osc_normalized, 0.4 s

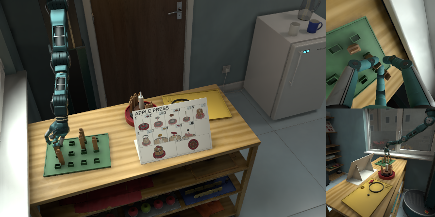R 633 -200 120, -10 -49 -87, -90 -33 29, 12, tips 0 -14 153, 13 7 153, -12 7 153. Base. Camera 1909 -59 1344, -71 26 -65, 35 94 -1

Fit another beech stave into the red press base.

[0.001, 0.000, 0.061, 0.000, 0.000, 0.000, 0.97, 0.000, 0.009, -0.012, -0.015, -0.009, -0.010, 0.011, -0.004, -0.010, 0.000, 0.000, 0.000]
